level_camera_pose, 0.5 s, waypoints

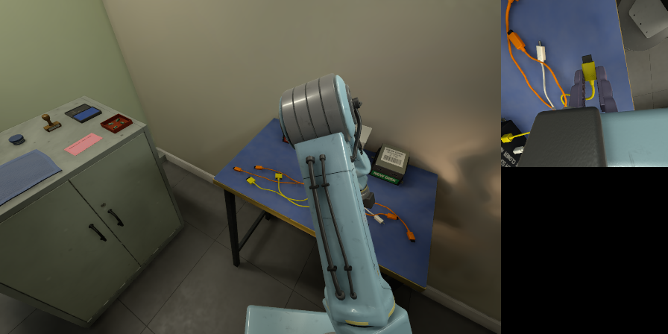R 334 611 385, 35 89 -30, -65 0 -76, 15. Base. Camera 679, 0 71 70, 100 0 0
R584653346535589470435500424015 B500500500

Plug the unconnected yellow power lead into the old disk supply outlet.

R576650361544589492483499401000
